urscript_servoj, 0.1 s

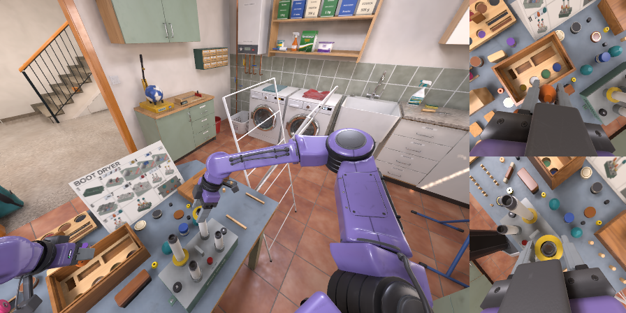R joints 119 46 55 108 -43 -60 -21, 494 -111 238, 5 42 -91, 99 -12 0, 54. L joints 151 20 6 115 -29 -18 6, 537 237 225, 39 -15 -91, -36 -93 0, 33. Torso joints 812. Base. Camera 126 -44 744, 69 -41 -59, -50 -86 0
servoj([2.0814, 0.8097, 0.9655, 1.8882, -0.7460, -1.0502, -0.3689]) # right
rq_move(108) # right
servoj([2.6308, 0.3452, 0.1106, 2.0127, -0.4974, -0.3116, 0.0994]) # left
rq_move(164) # left
set_torso([0.812])
set_base([0.000, 0.000, 0.0000])

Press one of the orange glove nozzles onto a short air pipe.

servoj([2.0294, 0.8667, 0.9788, 1.9037, -0.7631, -0.9785, -0.4474]) # right
rq_move(114) # right
servoj([2.6311, 0.3435, 0.1112, 2.0128, -0.4969, -0.3117, 0.1005]) # left
rq_move(255) # left
set_base([0.000, 0.000, 0.0001])
